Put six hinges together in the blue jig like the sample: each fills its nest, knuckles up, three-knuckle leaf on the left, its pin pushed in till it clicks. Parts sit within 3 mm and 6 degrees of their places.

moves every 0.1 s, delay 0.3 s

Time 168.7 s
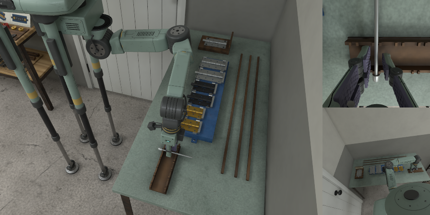C549 R505706377499600500470500405020e515642467

hold
hold
hold
hold
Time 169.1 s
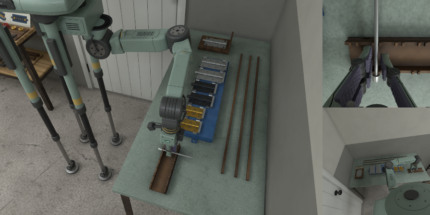C549 R505707377500600500470500405007e515642467

hold
hold
hold
hold
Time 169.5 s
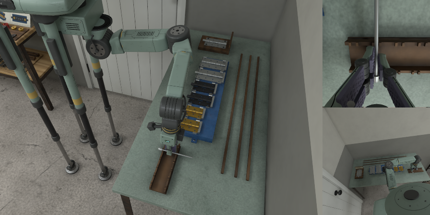C549 R505707377500600500470500405005e515642467

R500490500
R500479503
R502473516
R504476532
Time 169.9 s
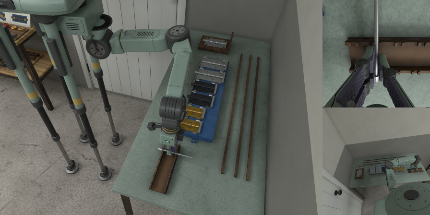C549 R505706377500600500470500405005e515642467

R508485545
R508494553
R509499556501500501500
R509500556
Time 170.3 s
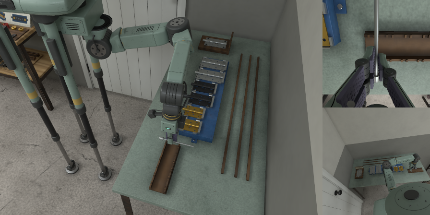C549 R507696389501600499470499405005e516636479

R508500556
R508501556
R508501555
R509501556
